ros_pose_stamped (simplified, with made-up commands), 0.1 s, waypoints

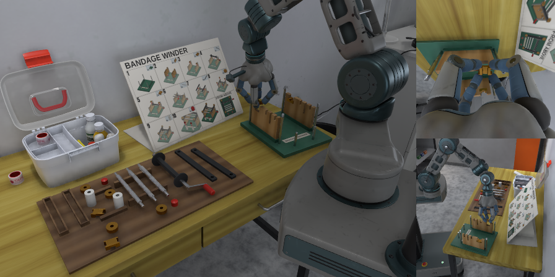R 439 -363 128, 1 -28 -96, 28 -92 27, 28, tips 0 -24 157, 24 0 157, 0 23 157, -24 0 157. Base. Camera 32 637 624, 44 -73 -52, -86 -52 0
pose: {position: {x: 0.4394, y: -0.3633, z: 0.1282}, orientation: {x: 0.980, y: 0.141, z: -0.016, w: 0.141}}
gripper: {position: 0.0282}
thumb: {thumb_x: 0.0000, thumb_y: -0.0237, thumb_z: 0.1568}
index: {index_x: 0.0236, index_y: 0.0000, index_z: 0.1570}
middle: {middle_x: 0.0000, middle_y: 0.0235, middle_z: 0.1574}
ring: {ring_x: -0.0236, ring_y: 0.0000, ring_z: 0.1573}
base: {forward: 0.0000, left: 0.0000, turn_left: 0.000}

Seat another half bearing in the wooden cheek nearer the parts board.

pose: {position: {x: 0.4382, y: -0.3653, z: 0.1261}, orientation: {x: 0.980, y: 0.141, z: -0.016, w: 0.141}}
gripper: {position: 0.0136}
thumb: {thumb_x: 0.0000, thumb_y: -0.0184, thumb_z: 0.1546}
index: {index_x: 0.0156, index_y: -0.0020, index_z: 0.1539}
middle: {middle_x: -0.0010, middle_y: 0.0144, middle_z: 0.1533}
ring: {ring_x: -0.0148, ring_y: -0.0020, ring_z: 0.1533}
base: {forward: 0.0006, left: 0.0000, turn_left: 0.000}
